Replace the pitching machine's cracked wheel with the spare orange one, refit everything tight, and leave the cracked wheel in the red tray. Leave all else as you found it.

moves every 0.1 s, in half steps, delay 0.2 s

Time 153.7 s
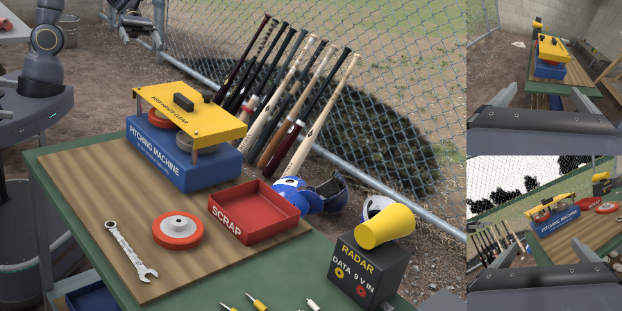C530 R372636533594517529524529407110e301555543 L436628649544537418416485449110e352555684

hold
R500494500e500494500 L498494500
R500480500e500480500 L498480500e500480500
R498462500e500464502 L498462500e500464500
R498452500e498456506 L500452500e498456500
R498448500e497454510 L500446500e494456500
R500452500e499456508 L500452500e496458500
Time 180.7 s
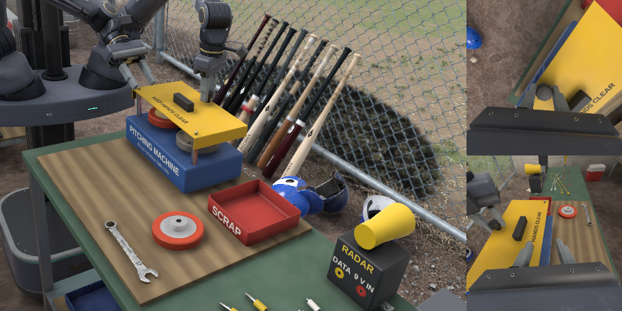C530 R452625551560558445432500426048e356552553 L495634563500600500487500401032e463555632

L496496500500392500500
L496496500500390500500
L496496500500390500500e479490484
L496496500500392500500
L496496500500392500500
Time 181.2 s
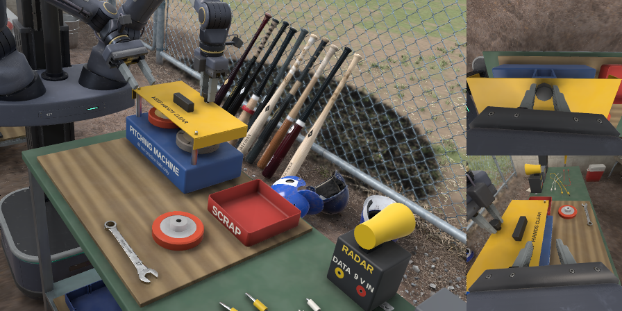C530 R452625551560558445432500426048e356552553 L495634563500600500569500428032e459553629

L496496500500390500500
L496496500500392500500
L496496500500390500500
L496496500500392500500
L496496500500392500500
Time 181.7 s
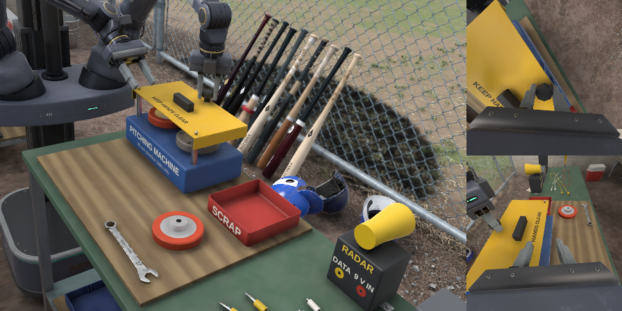C530 R452625551560558445432500426048e356552553 L495634563500600500596500529032e455551626

L496496500500392500500
L494496500500390500500
L494496500500394500500
L494496500500392500500
L494496500500392500500
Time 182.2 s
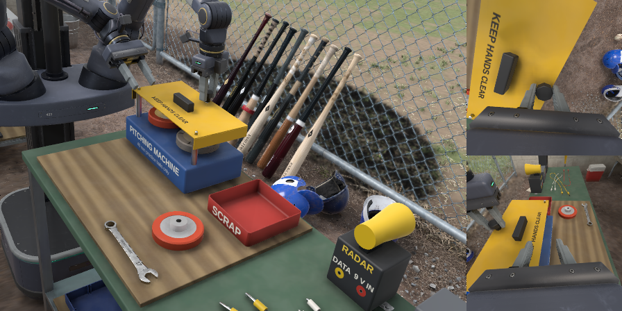C530 R452625551560558445432500426048e356552553 L495634563500600500538500592032e450550623

L496496500500390500500
L496496500500392500500
L496496500500392500500
L494496500500390500500
L494496500500392500500
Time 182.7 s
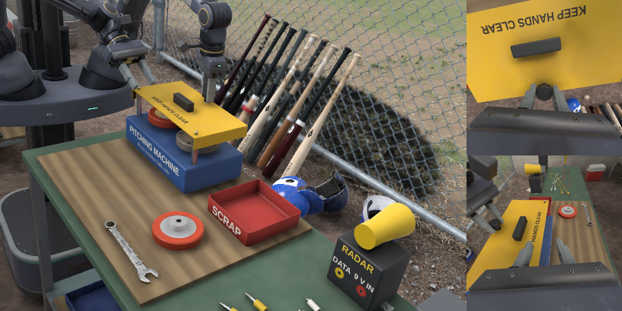C530 R452625551560558445432500426048e356552553 L495634563500600500443500582032e445549618

L494496500500392500500
L496496500500392500500
L496496500500392500500
L496496500500394500500
L496496500500390500500
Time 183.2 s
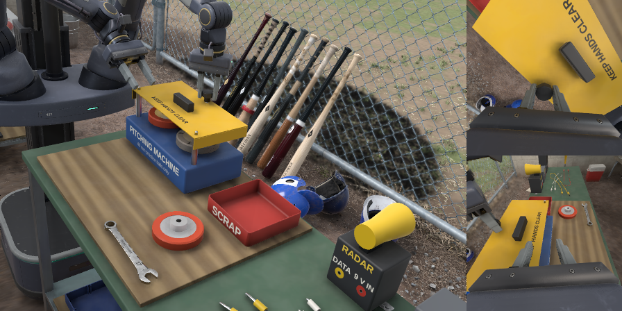C530 R452625551560558445432500426048e356552553 L495634563500600500400500498032e440550613

L496496500500398500510
L496496500500436500500
L496496500500474500500
hold
L498500502500508500500
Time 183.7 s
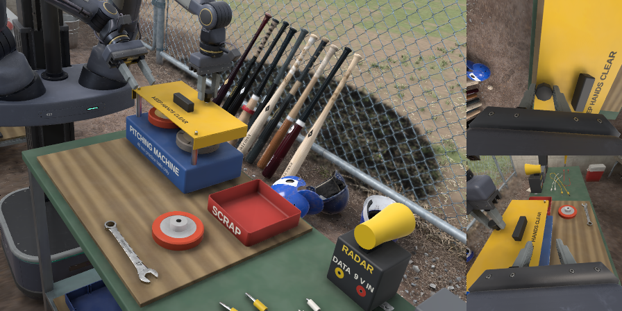C530 R452625551560558445432500426048e356552553 L494634563500600500424500435042e435551609

L498500502500546500500
L498498502500584500500
L498498502500606500500
L498498502500610500500
L498498502500608500500
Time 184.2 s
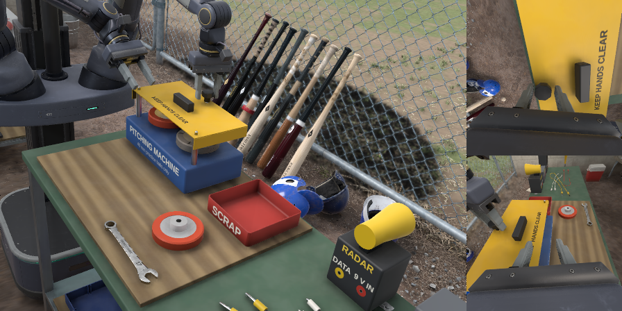C530 R452625551560558445432500426048e356552553 L494634563500600500402500480042e438550612

L498498500500608500500
L498498500500608500500
L500498502500606500500
L498498502498608500500
L498498500498606500500
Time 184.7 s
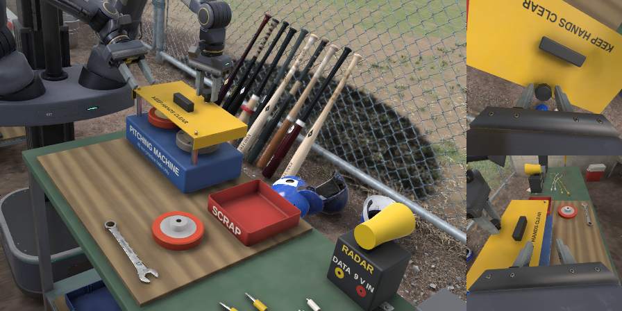C530 R452625551560558445432500426048e356552553 L494634563500600500437500577042e445549618

L498498500500610500500
L498498500500610500500
L498498502500608500500
L498498502500608500500
L498498502500608500500
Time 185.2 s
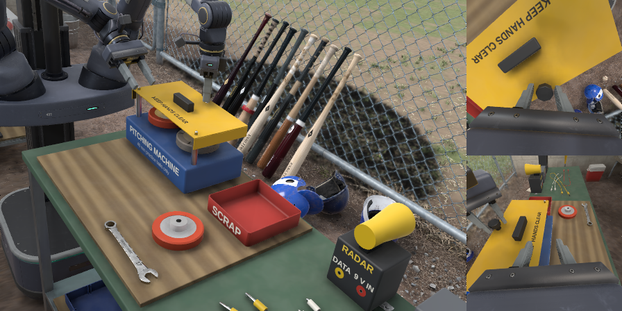C530 R452625551560558445432500426048e356552553 L494634563500600500531500595042e450550623

L498498500500608500500
L496498500500610500500
L498498500500610500500
L498498502500608500500
L498498502500608500500
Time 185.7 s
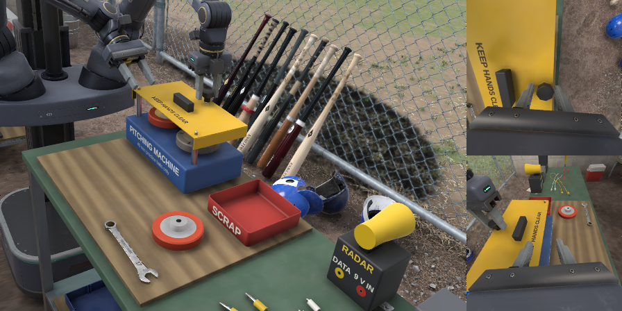C530 R452625551560558445432500426048e356552553 L494634563500600500593500536042e454551626

L498498500500606500500
L498498500500608500500
L498500500500608500500
L498500502500610500500
L498498502500608500500
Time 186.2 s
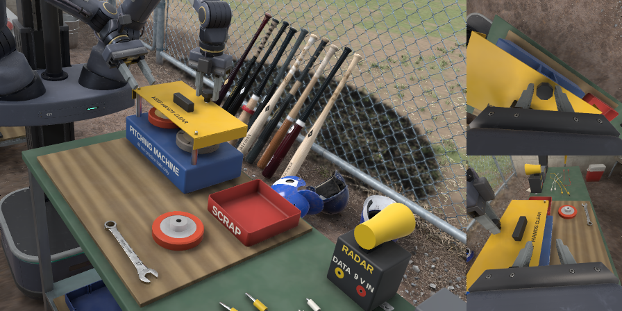C530 R452625551560558445432500426048e356552553 L494634563500600500581500441042e459553629

L498498502498608500500
L498498500498606500500
L498498500500610500500
L496498500500608500500
L498498500500608500500
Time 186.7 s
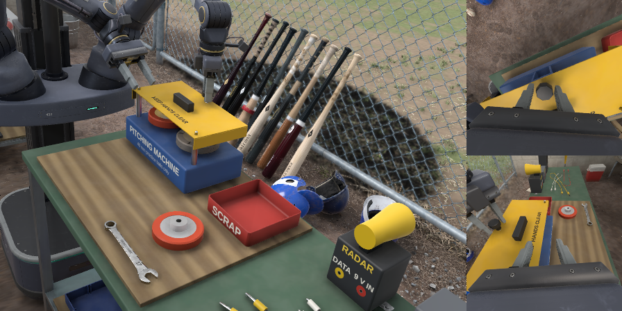C530 R452625551560558445432500426048e356552553 L495634563500600500486500401042e463555632

L498498502500610500500
L498498500498602500500
L496498500498564500500
hold
hold
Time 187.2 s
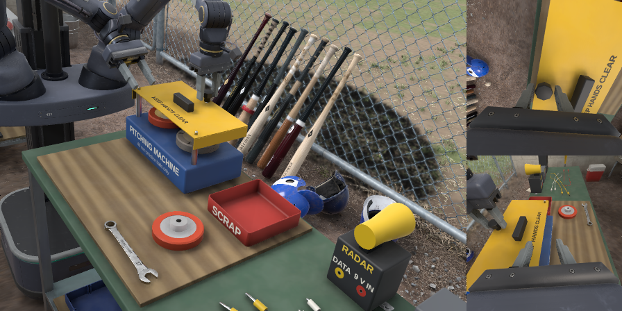C530 R452625551560558445432500426048e356552553 L494634563500600500420499440042e466557634

L498498500500500500460
L498498500500500500460
L498500500500500498460
hold
L498498502
L496496500500500502466
hold
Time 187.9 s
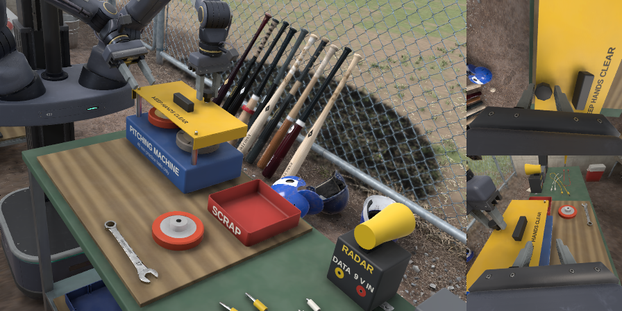C530 R452625551560558445432500426048e356552553 L495634563500600500420500440032e466557634

hold
hold
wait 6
L496496500500456500500
L496496500500412500500
L496496500500394500500
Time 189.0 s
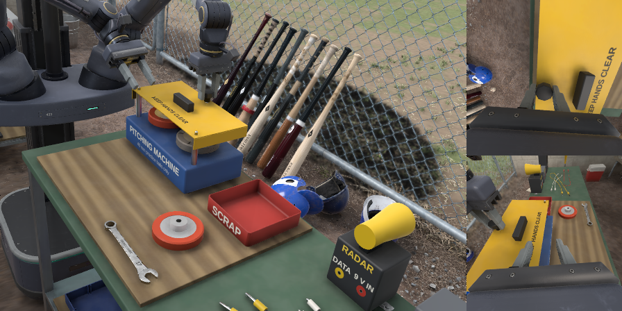C530 R452625551560558445432500426048e356552553 L495634563500600500427500431032e466557634

L496496500500390500500
L496496500500392500500
L496496500500390500500
L496496500500392500500
L496496500500390500500
